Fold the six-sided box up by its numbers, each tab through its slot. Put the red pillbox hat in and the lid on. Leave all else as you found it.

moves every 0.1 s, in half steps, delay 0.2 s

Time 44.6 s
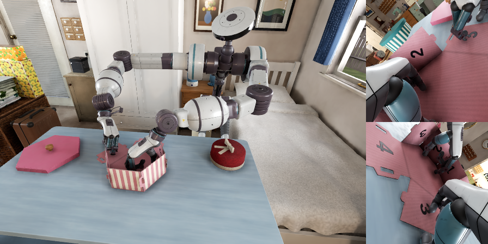C531 R411652429478593472561491421030t522523634i524593636m508555593e399574571 L459649395505599487592501539045t518487651i521397653m508446593e589585446

R507504489499500498500t503499501
R505496491497500497500t503499501 Lt503500501i501500501
R504488492496500495500t504500501
R505478493492500494500 Lt504500501
R505464493488500492500 Lt504499501
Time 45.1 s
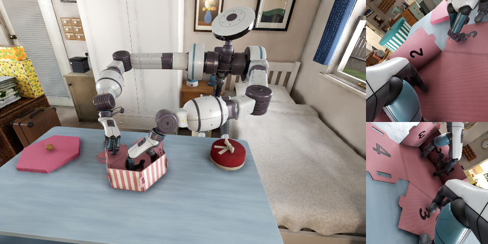C531 R413650427479593471561490421032t524521636i524593636m508555593e399574570 L459649395505599487592501539046t518488651i521398653m508446593e589586446

R506452492485500489500
R513444487483500486500t501502499 L502530496t505499501i501498500
R520440481480500483500t501503498 Lt504498501
R529442476479500481500 Li501497500
R535448470477500482500 Lt503497501
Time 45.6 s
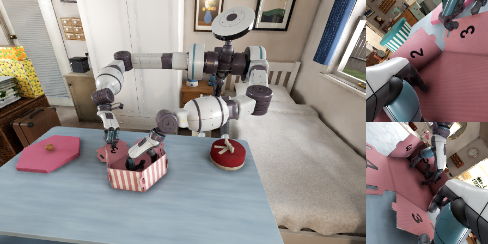C531 R415638426488591459559474424032t524521636i524593636m508555593e399575576 L459649394505599487592501539046t517488652i521398653m508446593e589586446

R540460467477500482500
R543470464477500482500 Lt502496500i500498500
R544482463483500486500
R542486463488500489500 Lt501495500
R537488466t501500501
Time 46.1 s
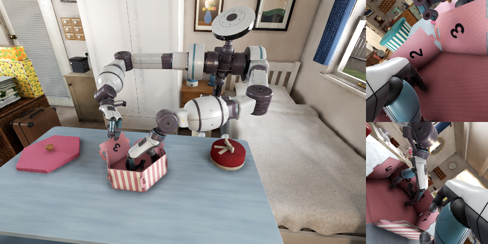C531 R426626418500583444554453430030t525524634i524593636m508555593e399575575 L460649395505599487592501539046t516488651i521396653m508446593e589586446

R529494473t500500501 Lt501494501
R525500477t500500501 Lt502494501i500500501
R519504479t499500500
R514506483 Lt503494501
R510506487t499500500 Lt503493501
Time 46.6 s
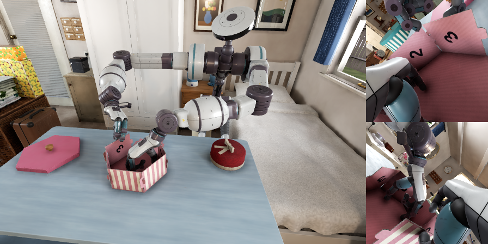C531 R434624412502582442553450432030t525523635i524593636m508555593e399573569 L459649395504599487592501540046t515487652i521396653m508446593e589586446

L499530496500502503500i501501500
hold
R502506490
L499530496t504493500i502502500
Rt502501499
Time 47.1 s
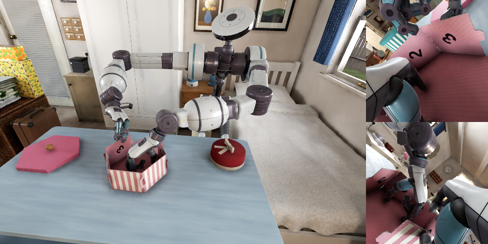C531 R435624411502582442553450432031t523522635i524593636m508555593e399572568 L460649394505599487592501539045t514487652i520396653m508446593e589586446

R497502497t503501499 Lt504492500
R487498503 Li502502500
R481480508
R481458508 Lt504492500i502503500
R495456519504504499500t499500500 Lt504492500i502504500
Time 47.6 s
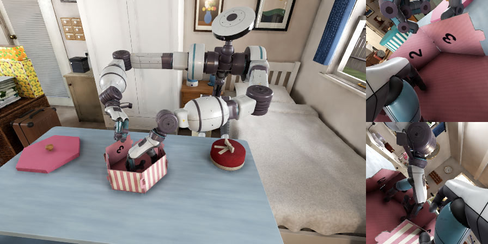C531 R433622412502582442553450432031t525523635i524593636m508555593e399573570 L460649394505599487592501539045t515486652i521395653m508446593e589586446

R512482542513508497500
R528508562519512495500
R536528574526518494500e504514554 Lt504491500i501505500
R543542579530520493500e504510546
R549558577535522492500e504506536 Li501506500
